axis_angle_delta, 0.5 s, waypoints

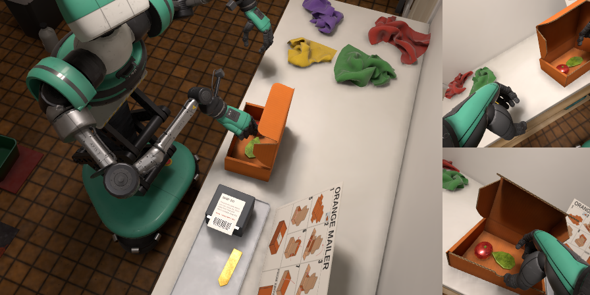R 495 67 906, 9 19 -98, 99 11 11, 38, tips 15 10 124, 15 83 125, 6 43 74, -10 41 66, -22 39 59. L 376 378 953, -6 -22 -97, -100 -6 7, 41, tips 15 -19 124, 21 -75 125, 4 -75 126, -13 -76 122, -28 -78 109. Base. Camera 815 -678 2073, -25 47 -84, 88 48 0

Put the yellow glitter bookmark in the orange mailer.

right position: -3.9 -12.2 2.6; rotation: -0.74 0.67 -0.03 4.0; gripper: 3.9; thumb: 0.1 -0.1 0.0; index: 0.0 0.0 0.0; middle: 0.0 0.0 0.0; ring: 0.0 0.0 0.0; little: 0.0 0.0 0.0
left position: 0.0 0.0 0.0; rotation: 0.22 0.82 -0.53 0.2; gripper: 4.1; thumb: 0.0 0.0 0.1; middle: 0.0 0.0 0.0; little: 0.0 0.0 0.0
base: 0.0 0.0 0.0
